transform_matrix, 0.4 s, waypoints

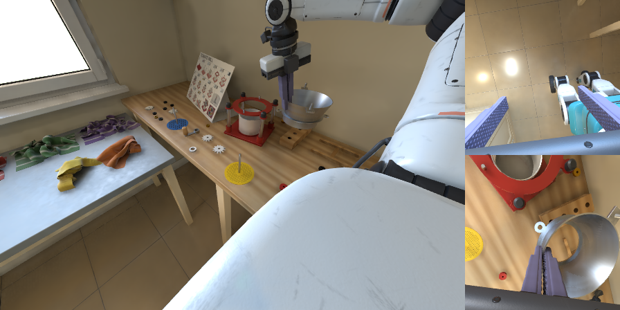R 351 -556 226, -15 -26 -95, -49 -82 30, 4. L 257 270 308, 0 0 -100, 0 -100 0, 128. Base. Head -46 43. Camera 128 -60 466, 51 -52 -68, -72 -70 0
right matrix: 0.860 -0.488 -0.151 0.351 -0.511 -0.821 -0.256 -0.556 0.001 0.297 -0.955 0.226; gripper: 0.004
left matrix: 1.000 0.000 0.001 0.257 0.000 -1.000 0.001 0.270 0.001 -0.001 -1.000 0.308; gripper: 0.128
base: 0.000 0.000 0.000
head: -0.798 0.750

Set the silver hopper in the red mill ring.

right matrix: 1.000 -0.030 -0.010 0.423 -0.031 -0.953 -0.302 -0.558 -0.001 0.302 -0.953 0.259; gripper: 0.000
left matrix: 1.000 0.000 0.000 0.257 0.000 -1.000 0.000 0.270 0.000 0.000 -1.000 0.308
head: -0.797 0.750
